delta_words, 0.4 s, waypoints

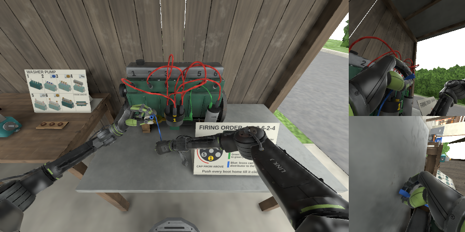R -77 655 433, -15 71 69, -93 13 -33, 14, tips 15 31 125, 24 60 126, 7 59 126, -10 40 66, -21 39 60. L -102 319 361, 100 2 -2, -2 86 -51, 9, tips 15 -34 124, 24 -57 126, 6 -58 125, -10 -42 56, -22 -41 51. Base. Head 0 41. Camera 677, 0 66 75, 100 0 0

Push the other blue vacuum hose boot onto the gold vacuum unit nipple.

R right 0 close 14t501506499i500496499m500495499r500500499l501500499 L right 0 close 9t502483494i499510497m500507497r500500500l500500500
